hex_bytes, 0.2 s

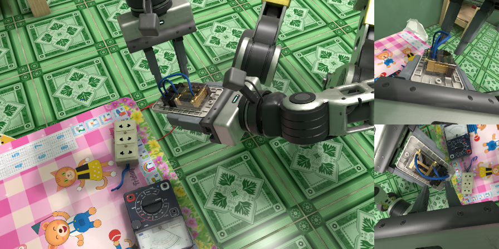R -26 479 423, 22 94 -28, -94 12 -33, 35. L 0 508 383, -78 43 45, 50 1 86, 70. Camera 1022, 0 83 55, 100 0 0

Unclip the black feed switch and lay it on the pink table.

7FF80485C800800800AEE800800800800800800761
